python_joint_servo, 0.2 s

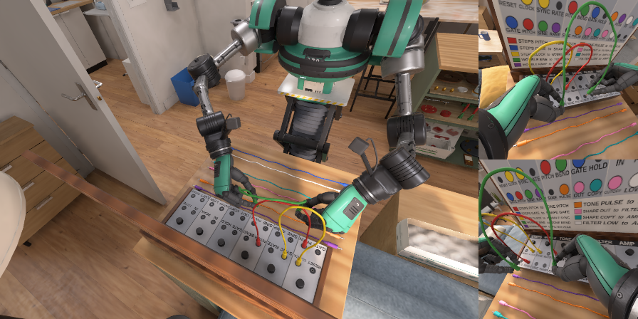R joints 70 31 -69 78 75 -46 62, 617 2 156, -10 73 -68, 98 -3 -18, 0, tips 13 36 125, 17 56 126, 6 44 66, -10 42 59, -22 41 53. L joints 40 22 -14 85 57 -76 35, 593 122 157, -12 -72 -69, -99 1 17, 0, tips 13 -37 124, 16 -57 126, 7 -45 66, -10 -42 59, -21 -41 53. Torso joints 336. Base. Camera 877 145 635, -57 -37 -73, -46 88 -8
right.servo_j([1.230, 0.542, -1.203, 1.360, 1.316, -0.794, 1.085])
right.gripper.move(0.000)
right.move_thumb(0.013, 0.036, 0.125)
right.move_index(0.017, 0.056, 0.126)
right.move_middle(0.006, 0.044, 0.066)
right.move_ring(-0.010, 0.042, 0.059)
right.move_little(-0.022, 0.041, 0.053)
left.servo_j([0.702, 0.386, -0.244, 1.491, 1.002, -1.328, 0.617])
left.gripper.move(0.000)
left.move_thumb(0.013, -0.037, 0.124)
left.move_index(0.016, -0.057, 0.126)
left.move_middle(0.007, -0.045, 0.066)
left.move_ring(-0.010, -0.042, 0.059)
left.move_little(-0.021, -0.041, 0.053)
torso.move(0.336)
base.move(0.000, 0.000, 0.000)

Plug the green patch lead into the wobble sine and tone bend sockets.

right.servo_j([1.262, 0.413, -1.175, 1.098, 1.438, -0.805, 0.739])
right.move_thumb(0.015, 0.049, 0.121)
right.move_index(0.018, 0.044, 0.122)
right.move_middle(0.006, 0.045, 0.064)
right.move_ring(-0.010, 0.042, 0.057)
right.move_little(-0.021, 0.041, 0.051)
left.servo_j([0.785, 0.365, -0.286, 1.342, 1.032, -1.293, 0.405])
left.move_thumb(0.016, -0.047, 0.121)
left.move_index(0.018, -0.046, 0.122)
left.move_middle(0.007, -0.045, 0.064)
left.move_ring(-0.010, -0.042, 0.057)
left.move_little(-0.021, -0.042, 0.051)
